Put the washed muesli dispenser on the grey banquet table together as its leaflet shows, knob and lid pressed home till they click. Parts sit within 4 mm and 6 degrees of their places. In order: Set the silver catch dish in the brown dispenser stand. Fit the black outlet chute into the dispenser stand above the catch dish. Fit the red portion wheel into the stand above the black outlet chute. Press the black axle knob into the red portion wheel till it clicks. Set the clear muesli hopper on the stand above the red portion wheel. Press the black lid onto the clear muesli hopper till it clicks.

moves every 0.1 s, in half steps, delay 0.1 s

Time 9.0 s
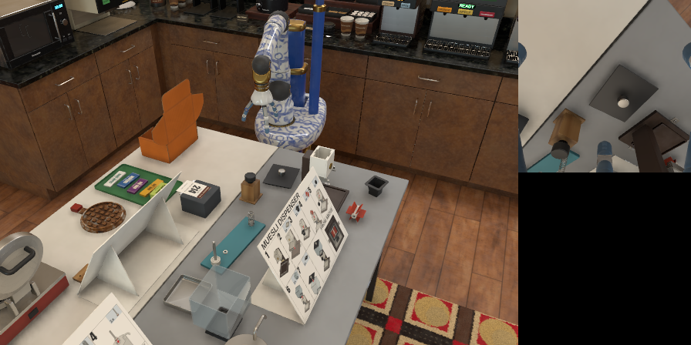C536 R498740668500600499596500471142t500418647i571541647m429541647e518662745

hold
R500496500
R500488500e500488500
R500478500e500476500
R500468500e500466500
R500458500e500462500
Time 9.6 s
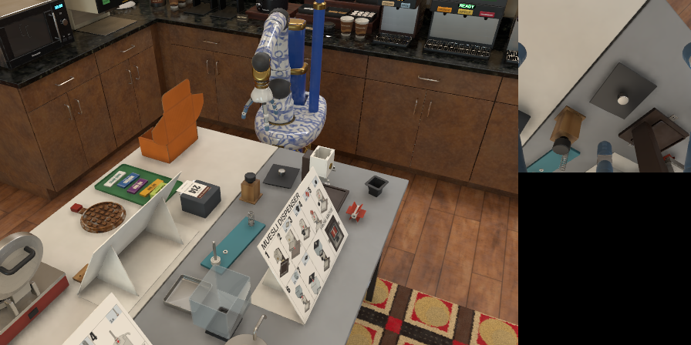C536 R498736668500600499596500471142t500418647i571541647m429541647e518657745

R500450500e500460502
R500452500e500460502
R500458500e500460500
R500460500e500460500
R500460500e500460500
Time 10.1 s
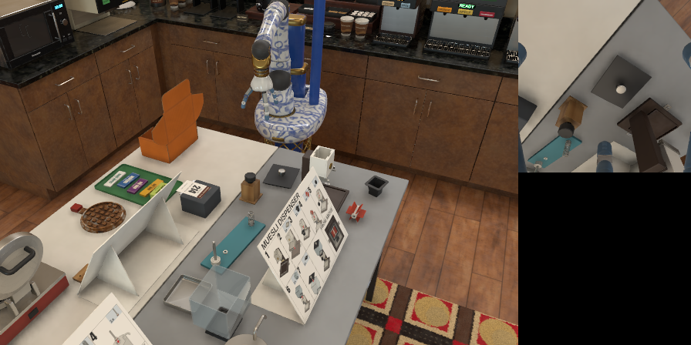C536 R498724668500600499596500471142t500418647i571541647m429541647e518648745

R500462500e500460500
R500462500e500460500
R500458500e500460500
R500460500e500460500
R500462500e500460500
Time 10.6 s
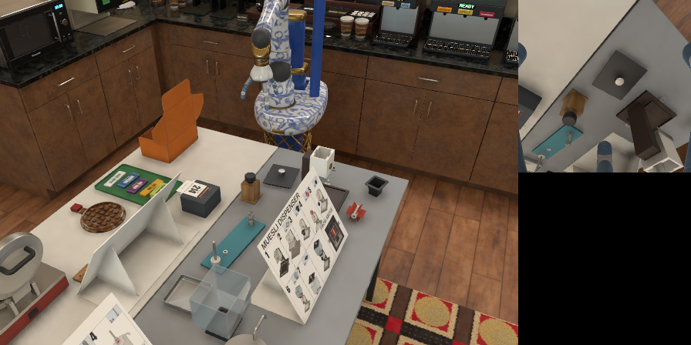C536 R498713668500600499596500471142t500418647i571541647m429541647e518637745

R500460500e500460500
R500460500e500460500
R500460500e500460500
R500462500e500460500
R500460500e500460500
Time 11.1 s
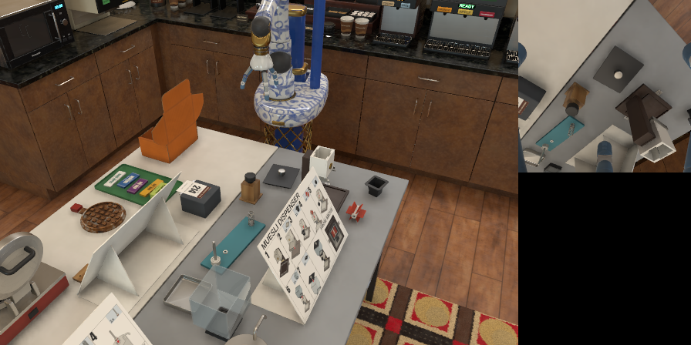C536 R498701668500600499596500471142t500418647i571541647m429541647e518624745

R500460500e500460500
R500462500e500460500
R498468500e500460498
R498478500e500466498
R500488500e500482500
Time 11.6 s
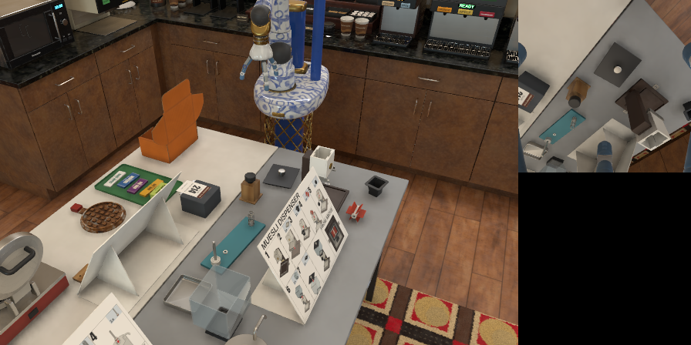C536 R498692668500600499596500471142t500418647i571541647m429541647e518615745

hold
hold
hold
hold
hold
B500503500
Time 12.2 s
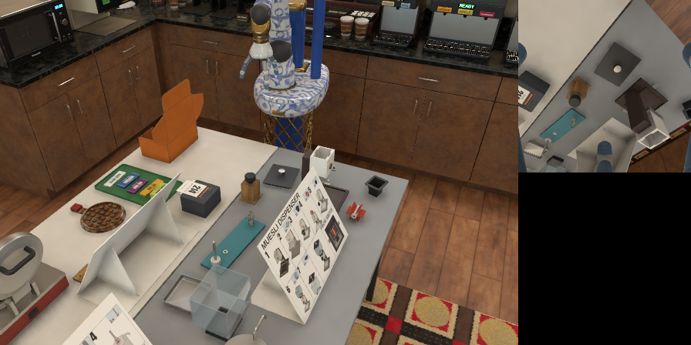C536 R498691668500600499596500471142t500418647i571541647m429541647e518613745

R500500500 B500506499
B500510498
B500514498
B499518497
B499521496
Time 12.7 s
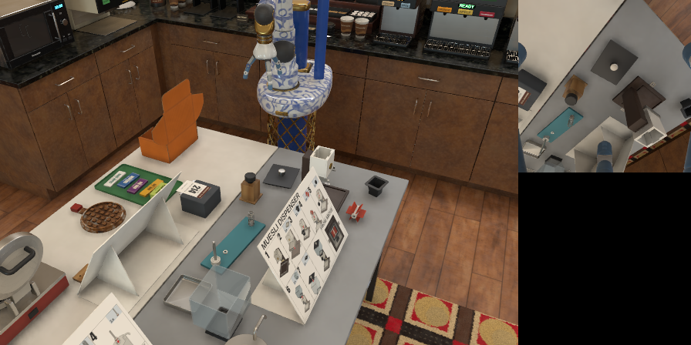C536 R504691666500600499595500470142t500418647i571541647m429541647e524613743

B500524496
B500528496
B499532495
B499535494
B499537494
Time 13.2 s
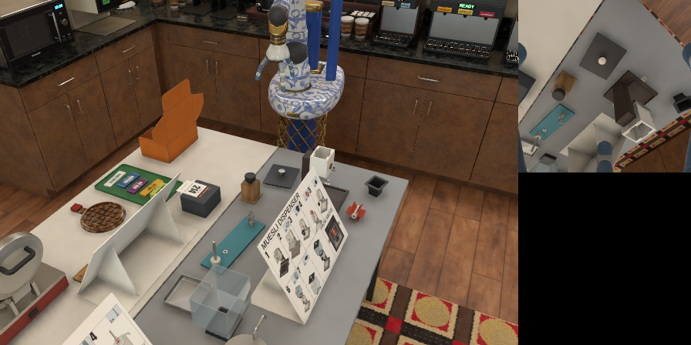C536 R516691663500600499595500469142t500418647i571541647m429541647e536613740

B499540494
B500542493
B500545492
B499547492
B499548492
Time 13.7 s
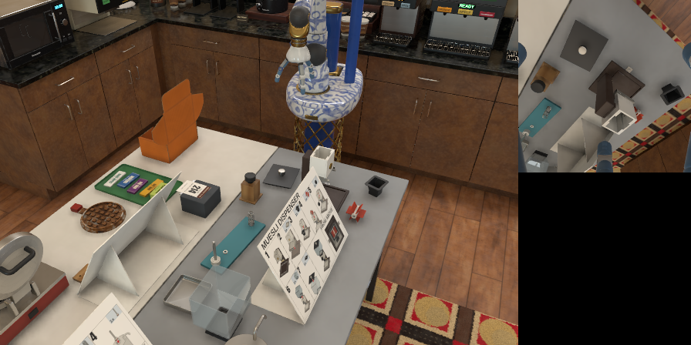C536 R535691657500600499594500466142t500418647i571541647m429541647e557613733

B499549492
B499551492
B499552492
B499553492
B499553491
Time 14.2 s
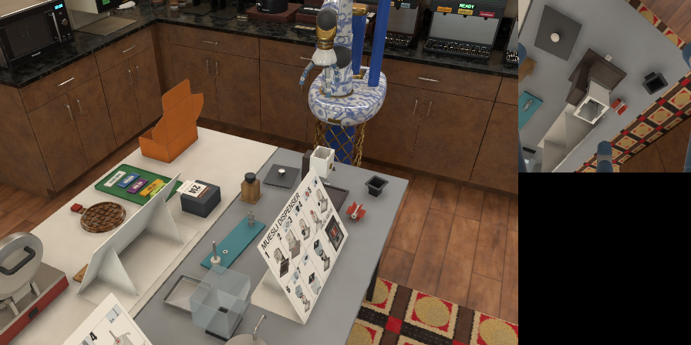C536 R559691649500600499593500463142t500418647i571541647m429541647e583613725

B499553491
B499552492
B500552492
B500551492
B499550492
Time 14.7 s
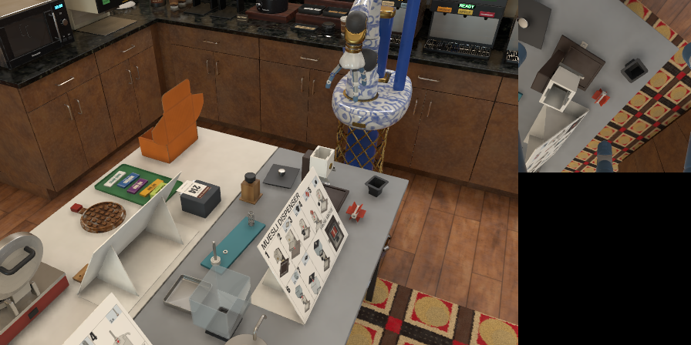C536 R583691639500600499592500460142t500418647i571541647m429541647e609613715

B499549492
B499547492
B499545492
B499543493
B499540494
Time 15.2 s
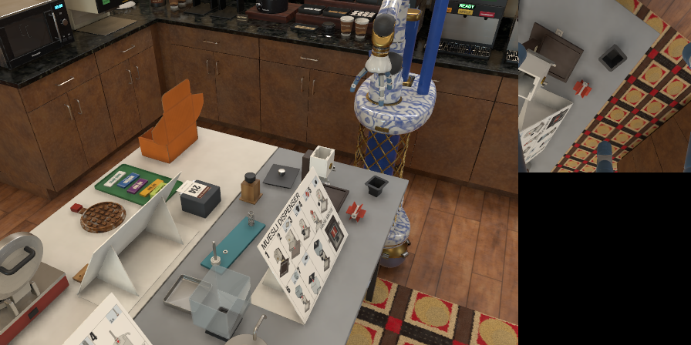C536 R605691631500600499590500457142t500418647i571541647m429541647e633613705

B500537494
B500535494
B499532495
B499529495
B500526496
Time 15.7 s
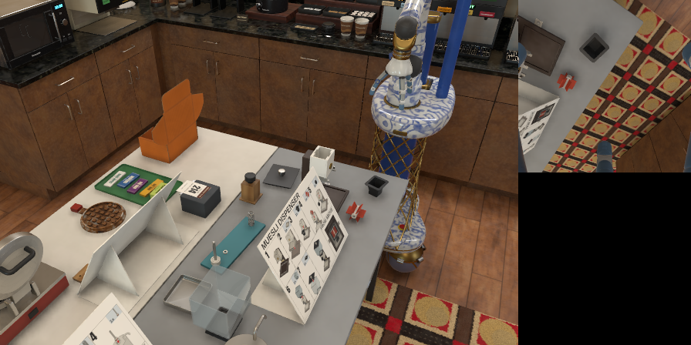C536 R621691624500600500590500456142t500418647i571541647m429541647e652613697

B500522496
B499518497
B499515498
B500511498
B500507499
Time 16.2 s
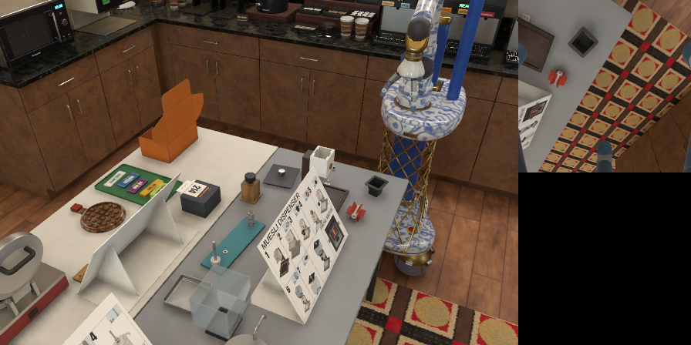C536 R630691619499600500589500454142t500418647i571541647m429541647e663613692

hold
B500502497
B500505492
B500509486
B501513479
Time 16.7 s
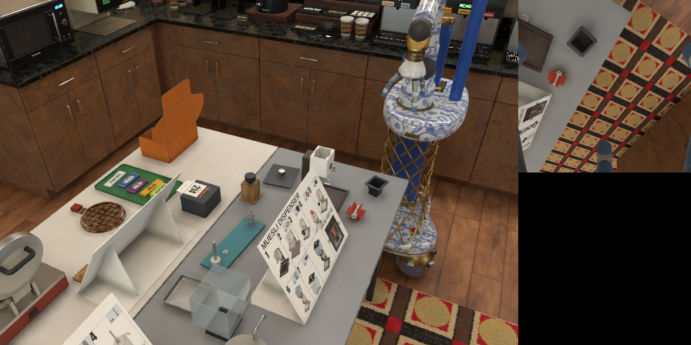C536 R630691619500600499588500453142t500418647i571541647m429541647e664613691

B501517472
B500521466
B501525460
B501529454
B501532449
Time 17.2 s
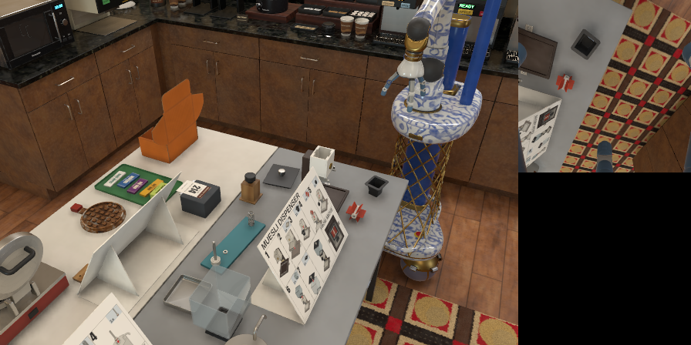C536 R628691620500600499581500442142t500418647i571541647m429541647e671613687

B502535444
B502539439
B502542434
B503544430
B504546427
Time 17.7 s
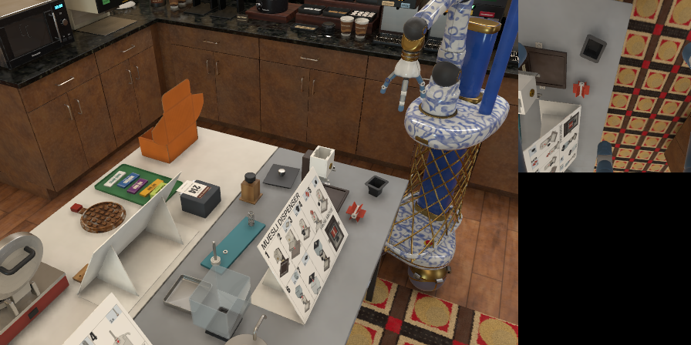C536 R626691621499600500566500425142t500418647i571541647m429541647e682613677

B503547425
B503549422
B504551420
B504552418
B504552417
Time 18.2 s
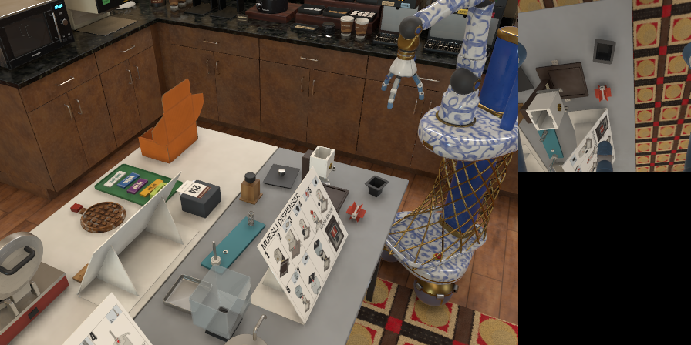C536 R623691624499600500540500408142t500418647i571541647m429541647e693613661

B504552417
B504552418
B504551418
B504550419
R500500502 B503550421
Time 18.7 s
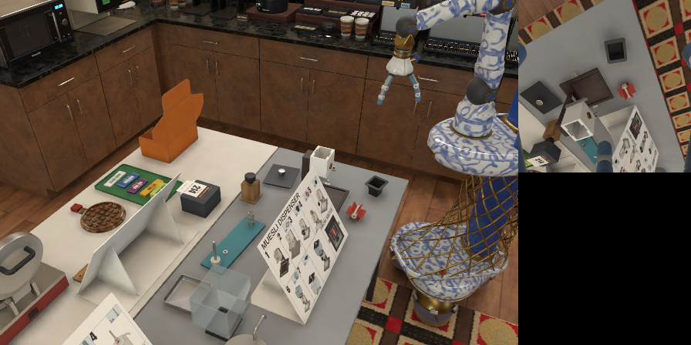C536 R621691627499600500509500400142t500418647i571541647m429541647e700613640

B503548424
B503546427
B503544430
B503542433
B502540437
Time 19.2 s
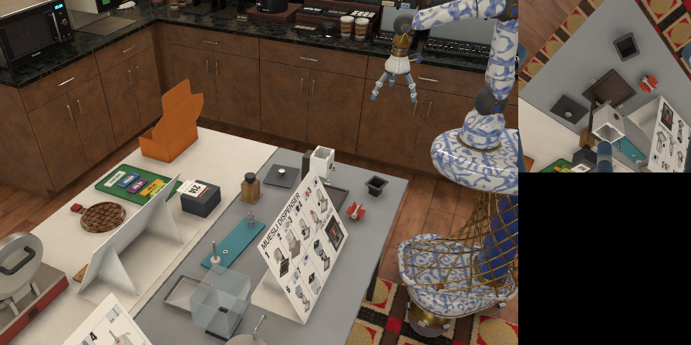C536 R620691631499600500481500402142t500418647i571541647m429541647e699613621

B502537442
B502533448
B501529453
B501526458
B501523464
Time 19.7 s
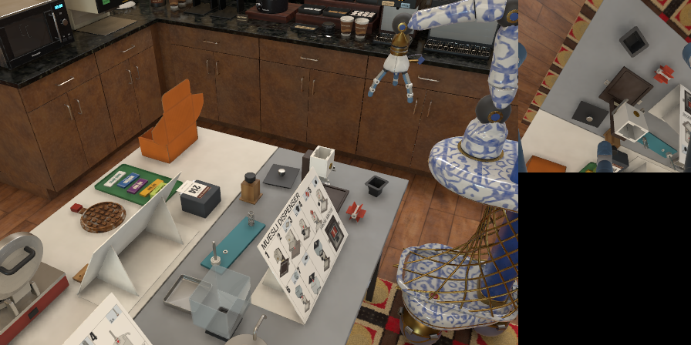C536 R620691634499600500461500408142t500418647i571541647m429541647e695613607

B500519471
B500515477
B500510483
B500506490
hold
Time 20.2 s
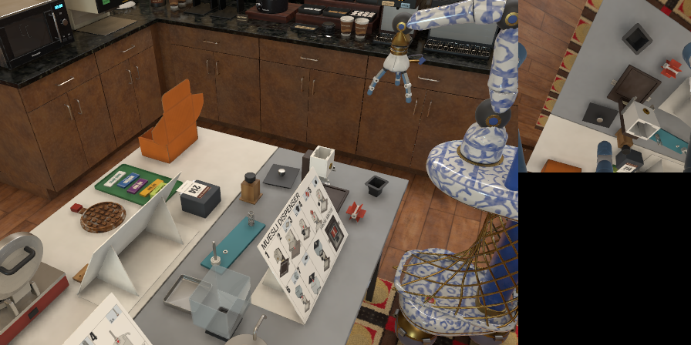C536 R621691635500600500452500412142t500418647i571541647m429541647e692613600

hold
hold
hold
B500502500
B501505500
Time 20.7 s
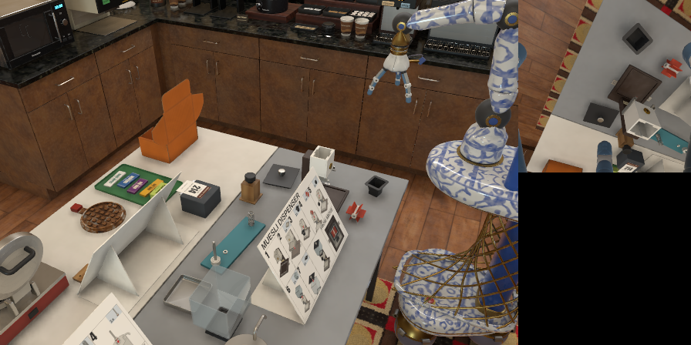C536 R621691635500600500452500412142t500418647i571541647m429541647e692613600

B501508500
B501511500
B502514501
B502517501
B502521500
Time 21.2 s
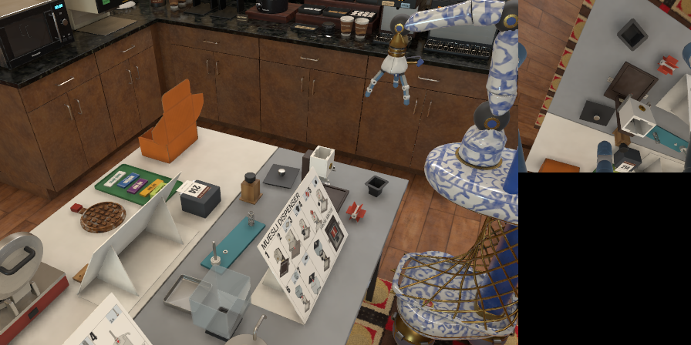C536 R616691629500600500452500412142t500418647i571541647m429541647e688613594

B503524500
B503527501
B503530501
B504532501
B504535501
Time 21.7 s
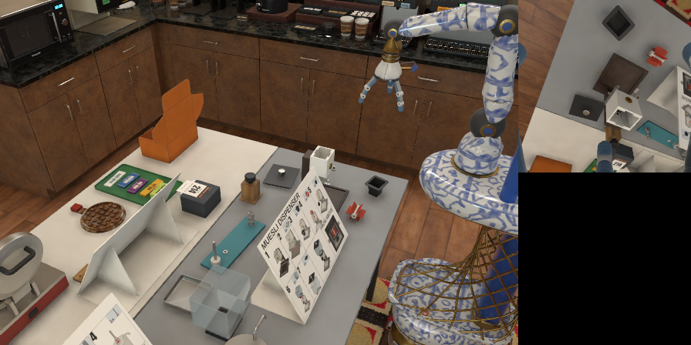C536 R609691617499600500453500412142t500418647i571541647m429541647e681613584

B504537501
B505540501
B505542501
B505544501
B506547501
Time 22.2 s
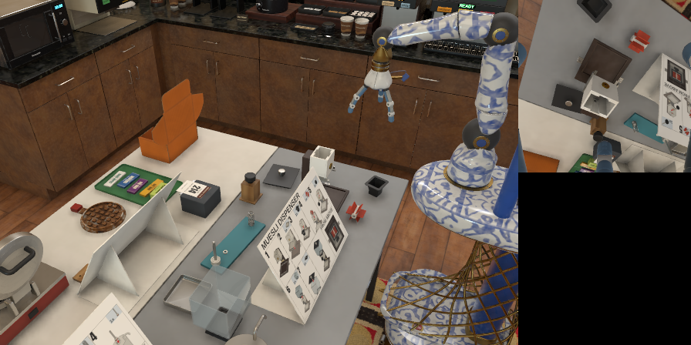C536 R596691598500600500453500412142t500418647i571541647m429541647e669613566

B506549501
B506550502
B506551502
B506553501
B506555501
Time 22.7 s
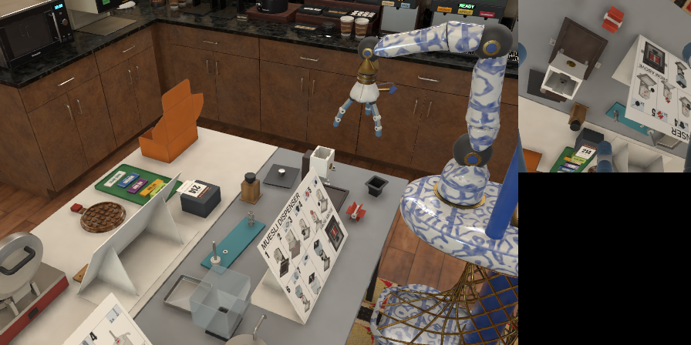C536 R580691575499600500453500412142t500418647i571541647m429541647e654613543

B506556502
B507556502
B507557501
B507558501
B507558502
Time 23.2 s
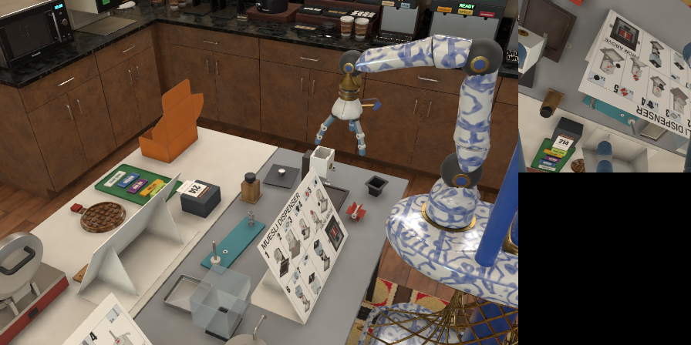C536 R562691548500600500454500411142t500418647i571541647m429541647e636613517

B506558502
B506558501
B507558501
B507558502
B507558502
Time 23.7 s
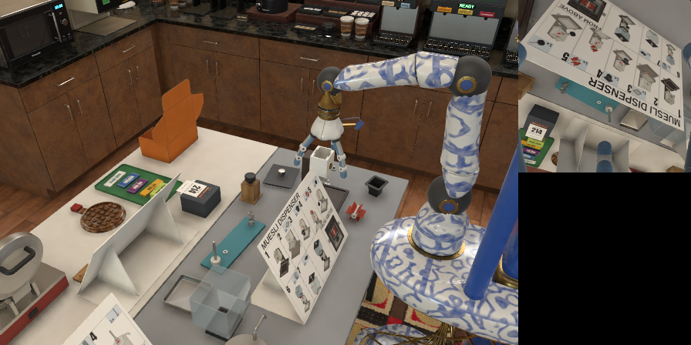C536 R544691520499600500454500411142t500418647i571541647m429541647e618613490

B507557501
B506556501
B506555502
B506553502
B506552501
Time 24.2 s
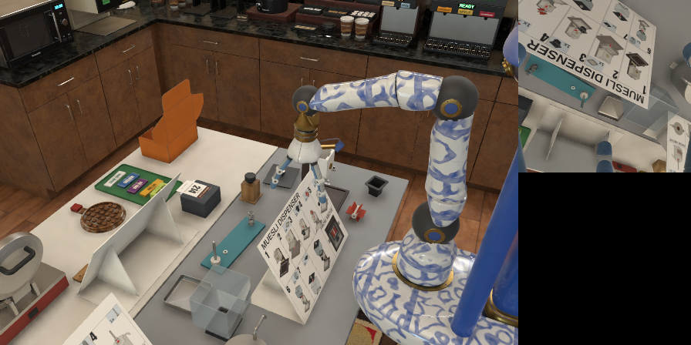C536 R526691493499600500455500411142t500418647i571541647m429541647e600613463

B506551501
B506549501
B506547501
B505545501
B505543501
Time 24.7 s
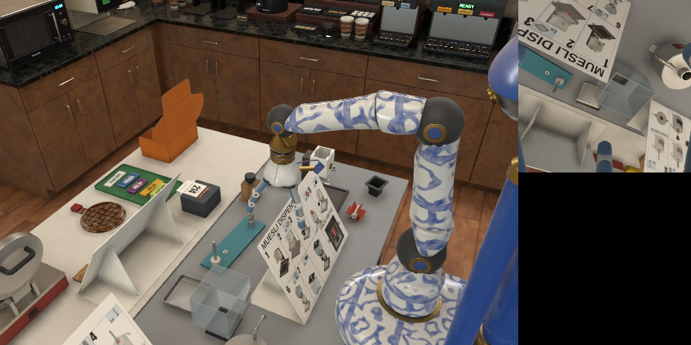C536 R511691470500600500455500411142t500418647i571541647m429541647e585613439

B505541501
B504539501
B504536501
B504533501
B504530501
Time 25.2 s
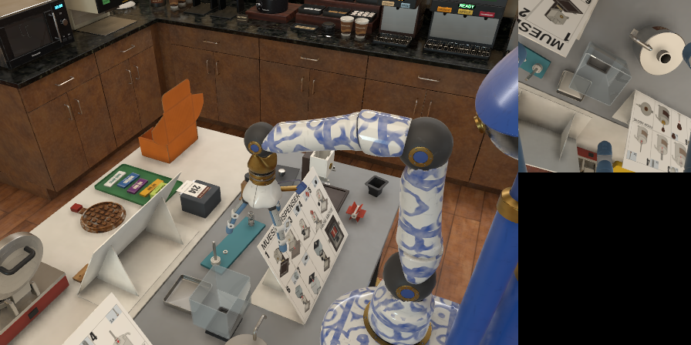C536 R499691451499600500456500410142t500418647i571541647m429541647e573613420

B503528501
B503525501
B502522501
B502519500
B502516500
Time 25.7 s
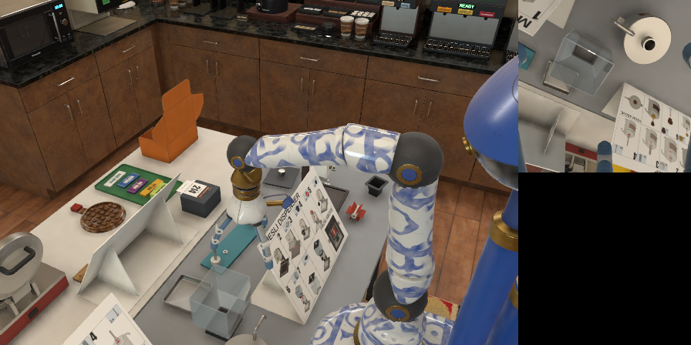C536 R491691439500600500456500410142t500418647i571541647m429541647e565613407

B502512501
B501509500
B500506500
hold
hold
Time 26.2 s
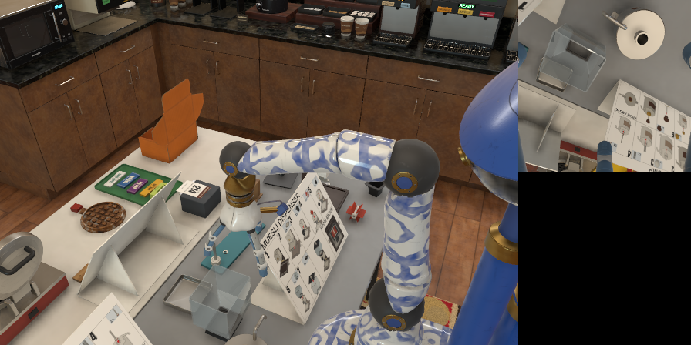C536 R489691434500600500456500410142t500418647i571541647m429541647e562613402

hold
hold
R485512504t500501500i499500500m501500500
R468526513t500507500i494497500m506497500
R452536519t500512500i490494500m510494500
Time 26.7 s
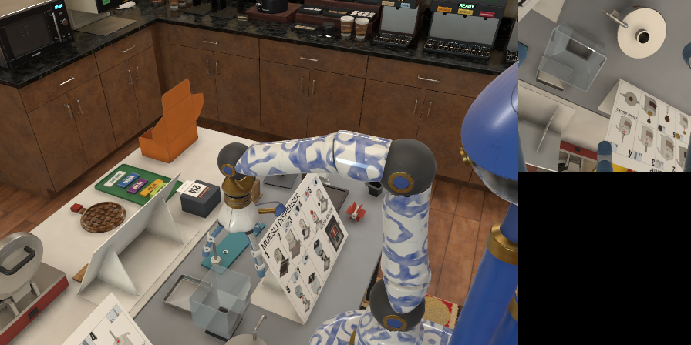C536 R486693435500600500456500410142t500419647i570541647m430541647e560613402

R448538520502502500500t500511500i490494500m510494500
R457532516504508501500t500509499i491495499m509495499
R468524513504516501500t500506500i491495500m509495500
R475518510504524499500t500505500i491494500m509494500
R477516509506530499500t500505500i490494500m510494500
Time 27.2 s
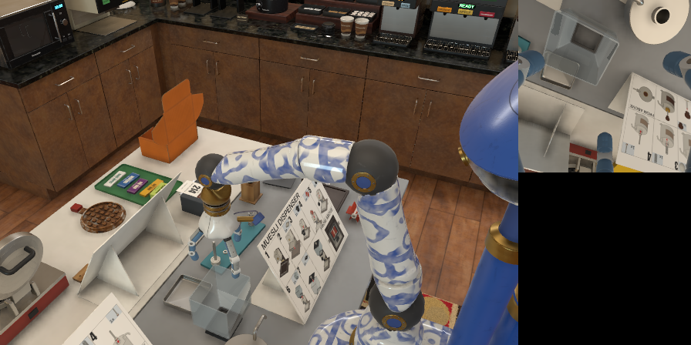C536 R474702440501600503446503416110t500435647i554531647m446531647e545616407

R480514507506534501500t500507500i490494500m510494500
R482514506506536501500t500508500i490494500m510494500
R482514508506536499500t500508500i490494500m510494500
R480512507506536501500t500508500i490494500m510494500
R482512506508536502500t500508500i490494500m510494500
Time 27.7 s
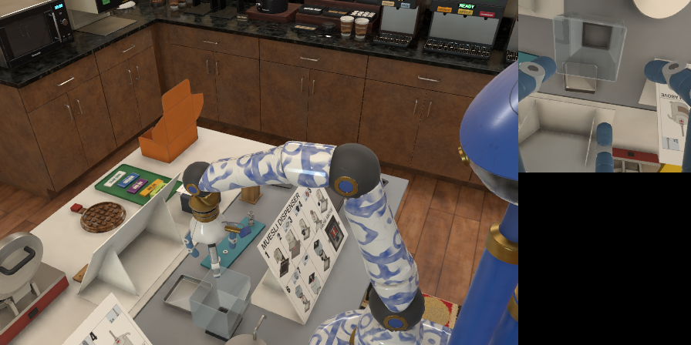C536 R469706442503600507423507437083t500445647i541523647m459523647e539618408

R484512506508536502500t500509500i489494500m511494500
R482512506506536501500t500510500i489494500m511494500
R482512506506536501500t500512500i489494500m511494500
R484512506507536504500t500512500i489494500m511494500
R485512504507536504500t500512500i495497500m505497500
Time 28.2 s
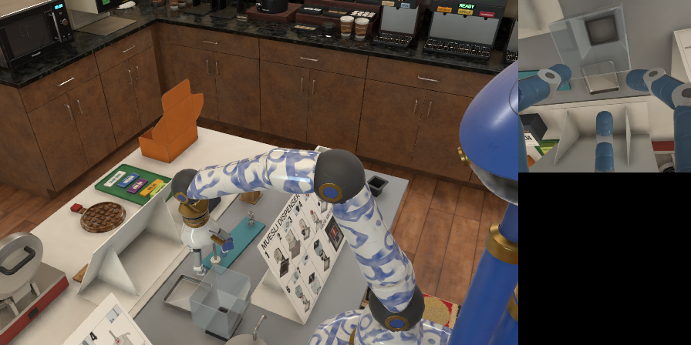C536 R464709444504599513405508471046t500462647i524514647m476514647e532621407

R486510505505536503500t500513500i495497500m505497500
R484510506507536504500t500512500
R486510507507536504500t500503499i493496498m507496498
R486512505507536504500t500511495i483490491m517490491
R485512504507536504500t500502499i498499499m502499499
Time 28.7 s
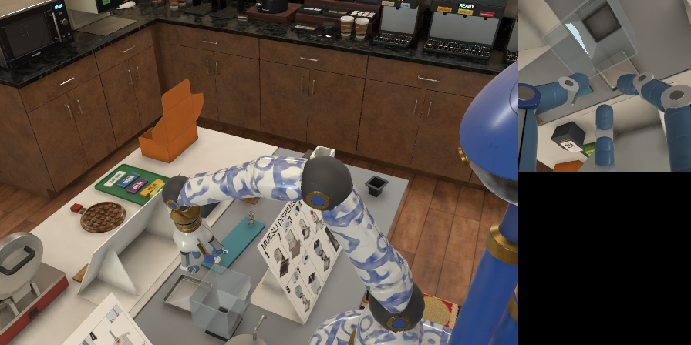C536 R460712445506598517400505507023t500476646i514508645m486508645e526624406

R486512505507534504500t500510497i492495496m508495496
R486510505507534506500t500496502i509505504m491505504
R486510507507536506500t500498502
R486510507509536506500
R485510504509534506500
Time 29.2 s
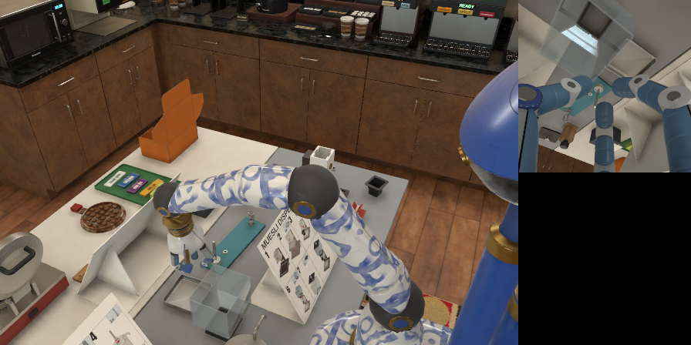C536 R456715447508598520407500537024t500478646i516509645m484509645e522627405

R486510505507534506500i502501501m498501501
R486512505506536508500
R486512507508536508500
R486512505508534508500
R485510504508534508500
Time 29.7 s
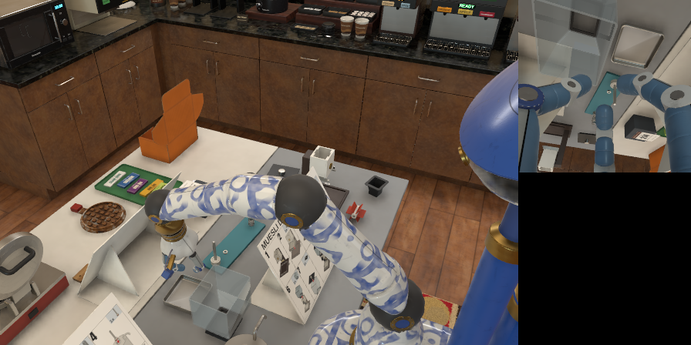C536 R452718448510597524426491566028t500478646i519511647m481511647e516631402

R486512505508536508500
R486512505508536508500
R486512505508534508500
R486512507508534508500
R484512506508534508500
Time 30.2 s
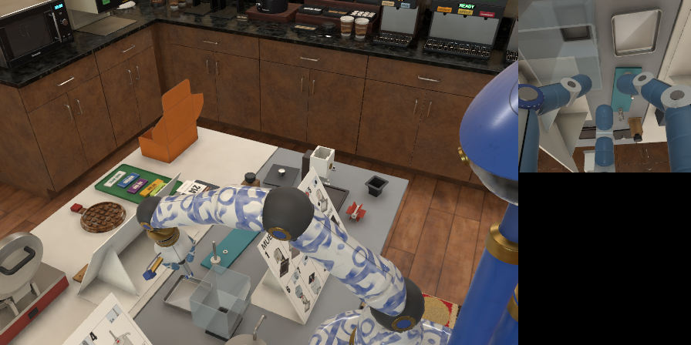C536 R448722450511595528456479588028t500478646i519511647m481511647e510636399

R486514507508534510500
R486514507508534510500
R486514507508534510500
R485516504508534510500
R485516504508534510500
